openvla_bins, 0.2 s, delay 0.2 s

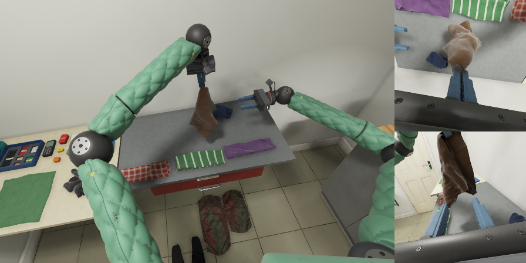R 216 -135 979, -98 18 4, -11 -75 66, 45. L 19 -204 865, 7 57 82, -99 11 1, 3. Base. Camera 1645, -7 -65 -75

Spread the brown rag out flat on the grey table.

127 128 128 128 127 129 104 129 128 129 130 141 148 0 128 128 128
